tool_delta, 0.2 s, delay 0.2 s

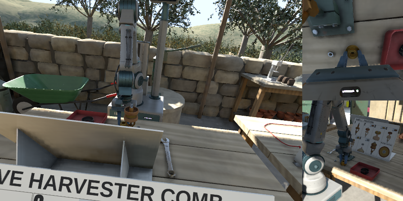R -93 417 668, 0 100 0, -100 0 5, 31. Base. Camera 442, 4 39 92, 99 -10 0

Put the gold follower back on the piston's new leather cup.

R500500441500500500469 B500500500
